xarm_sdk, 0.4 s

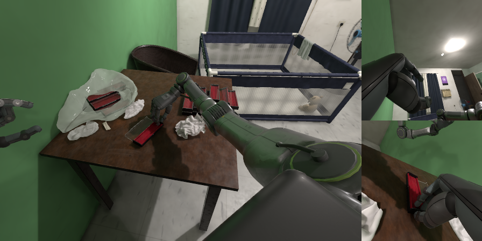R 738 -323 781, 4 32 -95, -5 95 32, 9, tips 18 39 148, 29 66 150, 7 65 150, -11 48 79, -25 47 71. L 590 87 1111, -1 -98 -19, -33 19 -93, 27, tips 18 -24 148, 18 -86 149, 7 -52 88, -12 -48 79, -25 -46 71. Camera 125 -47 1383, 61 -42 -67, -56 -83 0
right.set_servo_cartesian([737.6, -322.6, 780.5, 161.6, 3.3, -178.1])
right.set_gripper_position(66)
right.move_thumb(17.7, 38.8, 148.4)
right.move_index(28.9, 66.2, 150.3)
right.move_middle(7.3, 64.7, 150.2)
right.move_ring(-11.4, 47.8, 78.6)
right.move_little(-25.5, 46.6, 70.8)
left.set_servo_cartesian([590.1, 86.7, 1110.9, -101.7, -18.9, -176.9])
left.set_gripper_position(201)
left.move_thumb(18.0, -24.4, 148.0)
left.move_index(18.1, -86.3, 149.4)
left.move_middle(7.3, -52.0, 88.3)
left.move_ring(-11.9, -47.7, 78.9)
left.move_little(-25.0, -46.4, 70.9)

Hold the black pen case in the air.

right.set_servo_cartesian([736.6, -324.3, 775.4, 161.9, 3.2, -178.1])
right.set_gripper_position(0)
right.move_thumb(21.4, 73.6, 134.9)
right.move_index(24.9, 50.1, 142.6)
right.move_middle(6.6, 49.9, 141.0)
right.move_ring(-11.5, 47.8, 73.9)
right.move_little(-24.5, 47.6, 67.1)
left.set_servo_cartesian([590.6, 85.8, 1110.6, -101.8, -19.0, -176.9])
left.set_gripper_position(200)
left.move_thumb(18.1, -24.5, 148.0)
left.move_index(18.2, -86.4, 149.3)
left.move_middle(7.1, -52.0, 88.4)
left.move_ring(-12.1, -48.5, 78.6)
left.move_little(-24.5, -46.5, 70.9)
